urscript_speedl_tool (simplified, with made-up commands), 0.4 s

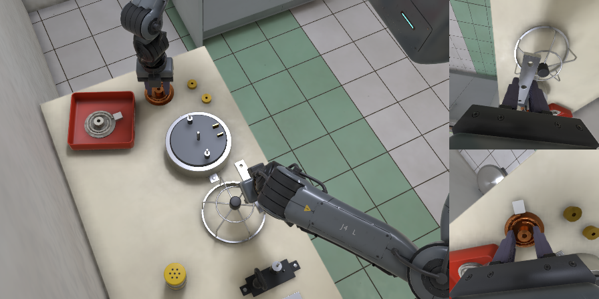R -144 1192 735, 0 100 0, 100 0 3, 38. L 107 1076 398, -14 94 31, -90 0 -43, 24. Base. Camera 1219, 3 91 42, 100 -4 0

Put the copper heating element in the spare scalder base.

right: speedl(in_tool([-0.001, 0.001, 0.004, 0.00, 0.00, 0.00]), a=5)
right: rq_move(255)
left: speedl(in_tool([0.000, 0.000, 0.000, 0.00, 0.00, 0.00]), a=5)
left: rq_move(255)
set_base([0.000, 0.000, 0.000])
